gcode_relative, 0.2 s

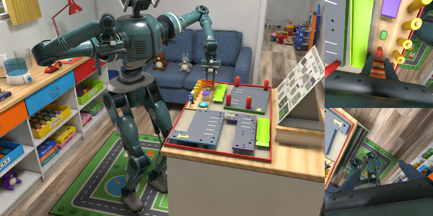R 239 -313 347, 0 -1 -100, -19 -98 1, 110. L 234 380 99, 1 0 -100, -88 -48 -1, 31. Base. Camera 1329 -993 800, -66 59 -46, 68 74 -3

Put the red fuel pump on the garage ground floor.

T2 G91 G1 X1.8 Y-4.6 Z-16.9 A-0.3 B0.2 C0.3 S30.8
